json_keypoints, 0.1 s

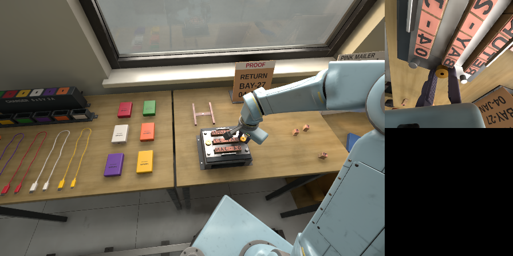R 382 281 84, 0 1 -100, 14 99 1, 22. Base. Camera -4 229 628, 45 35 -82, 62 -78 0
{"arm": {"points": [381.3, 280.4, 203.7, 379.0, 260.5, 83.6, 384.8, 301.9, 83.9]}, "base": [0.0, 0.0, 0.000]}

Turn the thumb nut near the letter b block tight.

{"arm": {"points": [384.9, 277.4, 203.7, 376.4, 263.4, 83.6, 395.2, 292.5, 83.9]}, "base": [-0.2, 0.1, 0.000]}
